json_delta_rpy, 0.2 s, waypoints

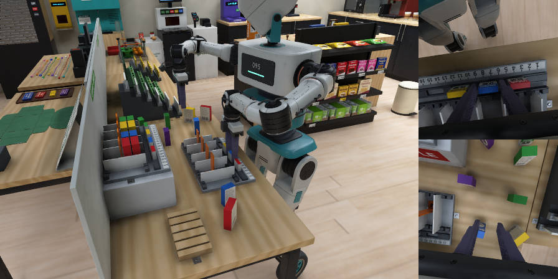R 328 -339 162, 0 0 -100, -24 -97 0, 42. L 292 36 46, 1 0 -100, 24 97 1, 54. Base. Camera 912 887 706, -45 -75 -49, -85 53 -3

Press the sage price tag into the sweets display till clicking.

{"right": {"position": {"x": 15.8, "y": -10.2, "z": -4.0}, "rotation": {"roll": 0.0, "pitch": 0.0, "yaw": -4.0}, "grip": 0.47}, "left": {"position": {"x": 0.1, "y": 1.0, "z": 22.0}}, "base": {"forward": -0.2, "left": 0.0, "turn_left": 0.0}}
